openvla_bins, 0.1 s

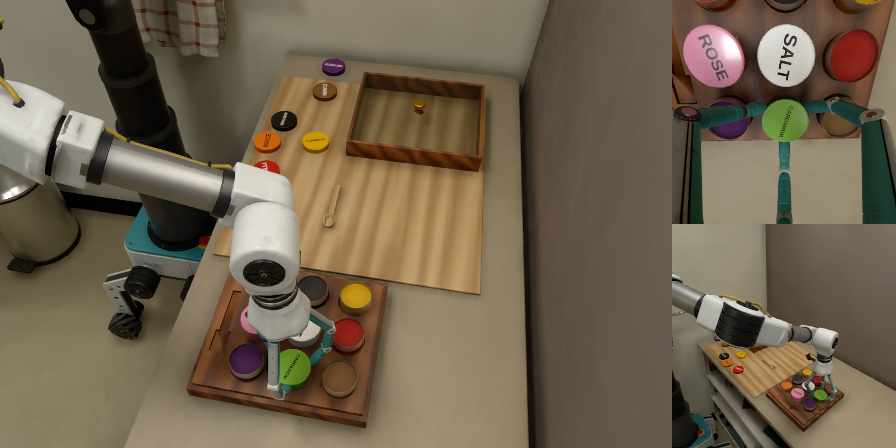R -69 218 868, 4 66 75, 76 47 -45, 52, tips 0 -30 196, 28 18 198, -29 18 198. Base. Camera 870, -1 -63 -78

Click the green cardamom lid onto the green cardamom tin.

128 128 127 128 128 128 55 128 110 134 151 142 141 105 142 141 128 128 128
